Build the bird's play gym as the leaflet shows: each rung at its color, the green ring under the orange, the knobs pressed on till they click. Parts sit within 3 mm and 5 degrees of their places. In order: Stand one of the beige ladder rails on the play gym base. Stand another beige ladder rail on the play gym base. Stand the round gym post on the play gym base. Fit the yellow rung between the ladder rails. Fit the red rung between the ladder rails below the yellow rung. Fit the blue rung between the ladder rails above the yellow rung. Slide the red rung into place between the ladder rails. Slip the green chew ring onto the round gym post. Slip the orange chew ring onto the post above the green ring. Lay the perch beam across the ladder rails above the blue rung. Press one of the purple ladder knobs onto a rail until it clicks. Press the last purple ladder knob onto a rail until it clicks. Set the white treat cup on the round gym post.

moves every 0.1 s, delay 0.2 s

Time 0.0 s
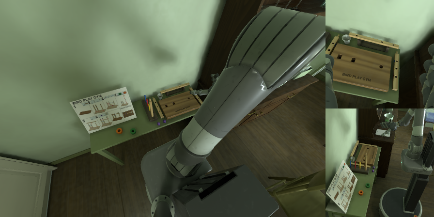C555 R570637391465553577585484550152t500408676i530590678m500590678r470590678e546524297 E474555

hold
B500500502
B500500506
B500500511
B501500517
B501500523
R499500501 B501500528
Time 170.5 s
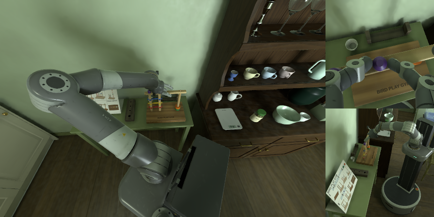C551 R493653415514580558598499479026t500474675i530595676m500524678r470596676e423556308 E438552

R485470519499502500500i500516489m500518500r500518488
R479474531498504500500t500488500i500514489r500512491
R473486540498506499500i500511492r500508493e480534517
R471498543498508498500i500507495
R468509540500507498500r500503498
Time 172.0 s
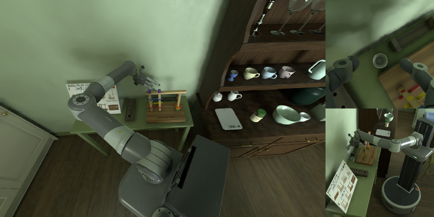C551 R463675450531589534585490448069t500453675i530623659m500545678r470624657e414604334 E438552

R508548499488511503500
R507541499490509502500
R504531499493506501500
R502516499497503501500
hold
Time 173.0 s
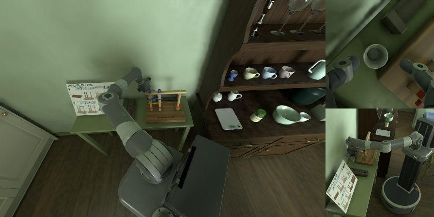C551 R466702448532595505572479434069t500453675i530623659m500545678r470624657e427617350 E438552

R501526501e505513503
R502523500t500505500m500495500
R501513500t500504500m500495500
R501506499t500504500m500495500
Rt500504500m500495500
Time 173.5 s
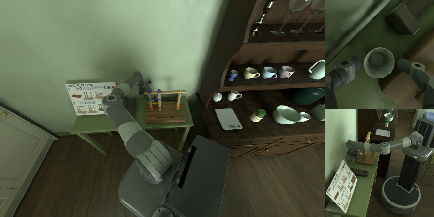C552 R467714449531595504573479434058t500458675i530622660m500540678r470624657e429625351 E438552

Rt500504500m500495500
Rt500504500m500495500
R500500500t500500501m500499500
Rt500503500i500502498m500495499r500498501
Rt500506499i500498502m500490498r500495505
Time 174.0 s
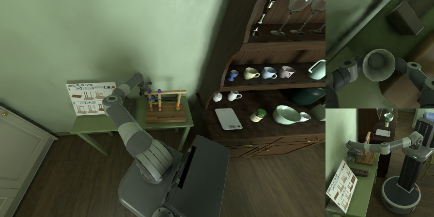C551 R467715448531595504573479434049t500462676i530622660m500534678r470624657e429625351 E438552

R500499500t500508498i500493505m500489497r500493506
R500491500i500492507r500492506
R500481500t500509498i500492506m500489497r500492506
R500476500i500496503m500489498r500492506
R500478500i500496503r500492505
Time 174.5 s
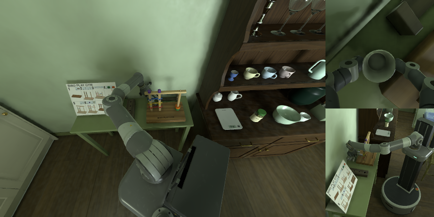C552 R467714448531595504573479434045t500463676i530614666m500531677r470617663e429624351 E438552

R500487500r500492505
Rr500492505
Rr500492505
hold
R500497500501500500500
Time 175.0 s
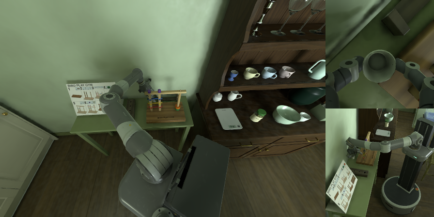C551 R467705449531595504573479435045t500464676i530608670m500532678r470604672e428619351 E438552

R504485498503498501500
R509472496505494502500
R516461495507489502500e484467482
R524457494508486502500e487462482
R530457495506485501500e497458489
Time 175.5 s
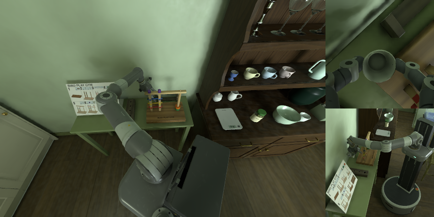C552 R469699448529595510576483437045t500464676i530608670m500532678r470599675e425613348 E438552

R533459496503485500500e507457496
R534459497500485500500e515459502
R533459497498486500500e519462504
R532457495497489499500
R529456492496492499500
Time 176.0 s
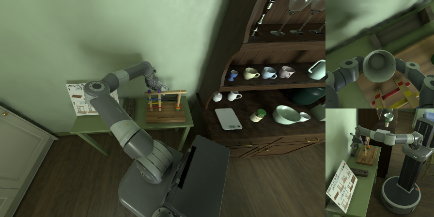C551 R487674446521594526592490462045t500464676i530608670m500532678r470599675e427587344 E438552

R529458488495494499500
R530461484496495499500
R534467479497497499500
R537473475497498499500
R540479473e516480497
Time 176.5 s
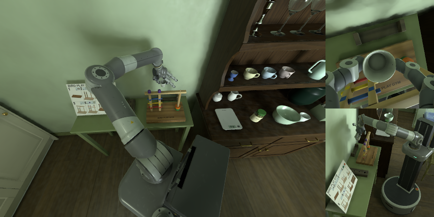C552 R502654441519596523596487476045t500464676i530608670m500532678r470599675e436572343 E438552

R542485472498499500500e516482497
R543489471e518481497
R541493472e518482498
R534498477500500500500e515488499
R524503484e511493501
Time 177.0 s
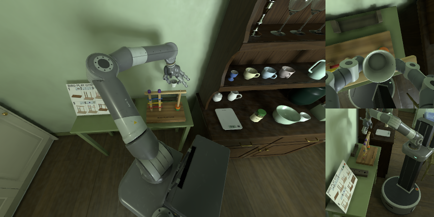C551 R526642425519596520597486479045t500464676i530608670m500532678r470599675e447558340 E438552

R513503491e506497501
Re501500501
hold
R499500501
hold
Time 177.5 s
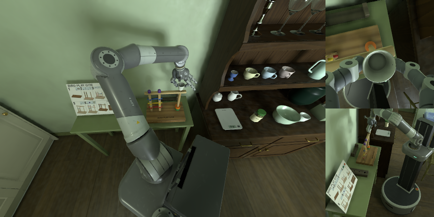C551 R535643419518596520597486479045t500464676i530608670m500532678r470599675e450556340 E438552

R500500500
R500502500500499500500
R501505500
R501508500
R501511500
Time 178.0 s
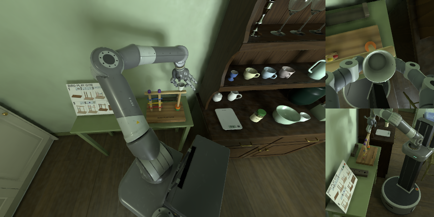C551 R535644419519596520597486480045t500464676i530608670m500532678r470599675e450556341 E438552

R500511500
R500509500500499500500
R500505500
R500502500
hold
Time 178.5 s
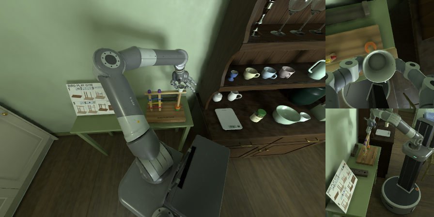C551 R536649419518596520597486480045t500464676i530608670m500532678r470599675e451558342 E438552

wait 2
Rt500506499m500492498
R500499500t500502500m500497500
Rt500499500m500501500
Rt500498500m500502500
Rt500497500m500503500
R499499499t500496500m500504500
R499495499t500491500i500508494m500510500r500512493
R498489499t500493500i500511491r500515491
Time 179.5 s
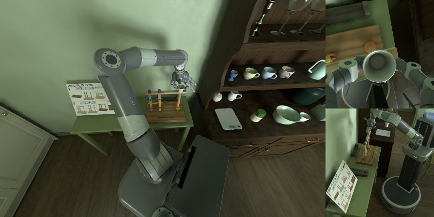C551 R536649419518596520597486481049t500462676i530608670m500534678r470599675e451558342 E438552

R491478498i500509494r500514491
R482469497i500507495r500510493
R473467497i500505496r500506495
R470471497t500499500i500508493r500505496
R474481498i500507494r500507494
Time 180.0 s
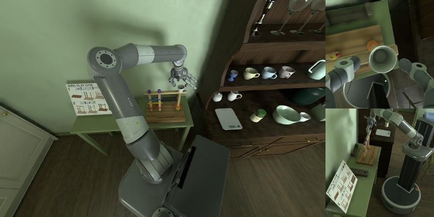C551 R531640418518596521597486481066t500454676i530616664m500544678r470615665e448554337 E438552

R482489499r500506495e489502492
R491495500e494503498
Rr500502498e499501500
hold
hold
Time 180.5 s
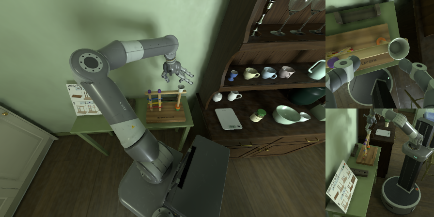C551 R520630417519596521597485481067t500454676i530625657m500544678r470624658e442552330 E438552

hold
hold
hold
hold
hold
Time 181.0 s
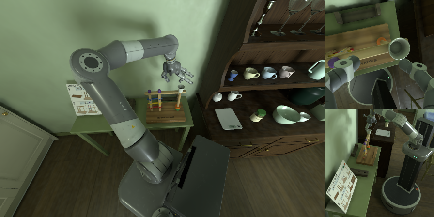C551 R520630417518596520597486481067t500454676i530625657m500544678r470625657e442552330 E438552

hold
hold
hold
hold
hold
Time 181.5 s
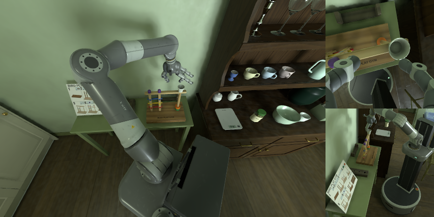C551 R520630417518596520597486481067t500454676i530625657m500544678r470625657e442552330 E438552

done
